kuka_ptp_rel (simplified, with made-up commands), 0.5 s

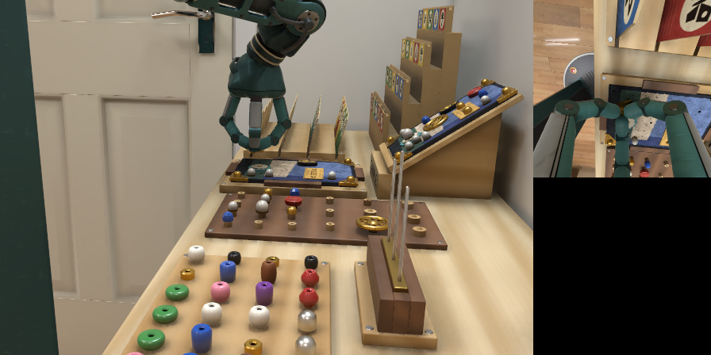R joints -1 -7 85 34 -102 56, 279 66 33, -2 2 -100, 56 -83 -3, 7, tips 0 -12 136, 10 6 136, -9 5 136. Torso joints 827. Base. Camera -110 -777 248, 42 86 -27, 90 -44 2

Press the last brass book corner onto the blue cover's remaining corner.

PTP_REL {A1 -4.20, A2 -3.62, A3 2.30, A4 4.55, A5 14.43, A6 15.89}
GRIP(3.4)
